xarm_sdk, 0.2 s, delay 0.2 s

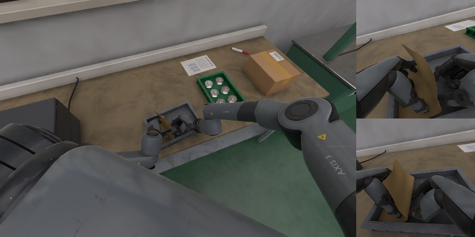R 416 189 845, -51 49 -71, 77 63 -12, 9, tips 17 29 123, 25 64 125, 6 44 75, -13 40 66. L 395 240 846, 33 -22 -92, -53 -84 1, 57, tips 17 4 124, 28 -96 125, 6 -44 75, -13 -40 66. Camera 112 28 1543, 47 21 -86, 41 -91 0
right.set_servo_cartesian([416.4, 189.0, 844.9, -170.3, -44.3, 122.5])
right.set_gripper_position(77)
right.move_thumb(17.0, 28.6, 123.4)
right.move_index(25.0, 64.1, 125.2)
right.move_middle(5.6, 43.7, 74.9)
right.move_ring(-13.1, 40.5, 66.3)
left.set_servo_cartesian([394.9, 239.8, 846.4, 179.2, -23.1, -32.0])
left.set_gripper_position(506)
left.move_thumb(16.5, 3.8, 123.9)
left.move_index(28.1, -95.9, 125.3)
left.move_middle(5.6, -43.9, 75.2)
left.move_ring(-13.1, -40.0, 66.4)

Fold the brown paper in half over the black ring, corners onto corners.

right.set_servo_cartesian([414.2, 190.7, 844.5, -170.3, -44.3, 124.8])
right.set_gripper_position(82)
right.move_thumb(17.3, 28.5, 123.7)
right.move_index(25.3, 64.2, 125.2)
right.move_middle(5.6, 43.8, 74.8)
right.move_ring(-13.1, 41.2, 66.3)
left.set_servo_cartesian([396.5, 238.5, 841.0, 179.2, -23.2, -32.0])
left.set_gripper_position(503)
left.move_thumb(16.6, 2.8, 123.9)
left.move_index(27.9, -95.0, 125.3)
left.move_middle(5.6, -43.9, 75.3)
left.move_ring(-13.2, -39.9, 66.3)
